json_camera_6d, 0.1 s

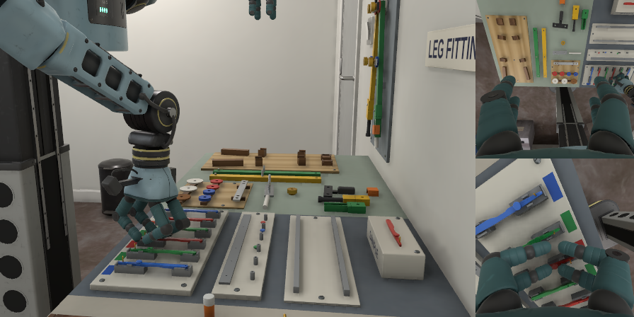R -145 142 751, -4 99 16, -82 -12 56, 8, tips 19 -12 109, 19 12 109, -19 12 109, -19 -12 109. L 58 -335 1035, 1 97 23, -13 23 -97, 112, tips 19 66 131, 19 -66 131, -19 -66 131, -19 66 131. Base. Camera 316, -1 -97 -23
{"right": {"position": [-0.145, 0.142, 0.751], "rotation": [-0.574, 0.110, -0.812, -0.818, -0.125, 0.562], "gripper": 0.008, "thumb": [0.019, -0.012, 0.109], "index": [0.019, 0.012, 0.109], "middle": [-0.019, 0.012, 0.109], "ring": [-0.019, -0.012, 0.109]}, "left": {"position": [0.058, -0.335, 1.035], "rotation": [0.992, 0.020, -0.127, -0.129, 0.226, -0.966], "gripper": 0.112, "thumb": [0.019, 0.066, 0.131], "index": [0.019, -0.066, 0.131], "middle": [-0.019, -0.066, 0.131], "ring": [-0.019, 0.066, 0.131]}, "base": [0.000, 0.000, 0.000]}

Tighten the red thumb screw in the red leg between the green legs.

{"right": {"position": [-0.145, 0.142, 0.751], "rotation": [-0.572, 0.109, -0.813, -0.819, -0.124, 0.560], "gripper": 0.006, "thumb": [0.019, -0.009, 0.109], "index": [0.019, 0.010, 0.109], "middle": [-0.019, 0.009, 0.109], "ring": [-0.019, -0.009, 0.109]}, "left": {"position": [0.058, -0.335, 1.035], "rotation": [0.992, 0.019, -0.128, -0.129, 0.227, -0.965], "gripper": 0.112, "thumb": [0.019, 0.066, 0.131], "index": [0.019, -0.066, 0.131], "middle": [-0.019, -0.066, 0.131], "ring": [-0.019, 0.066, 0.131]}, "base": [0.000, 0.000, 0.000]}
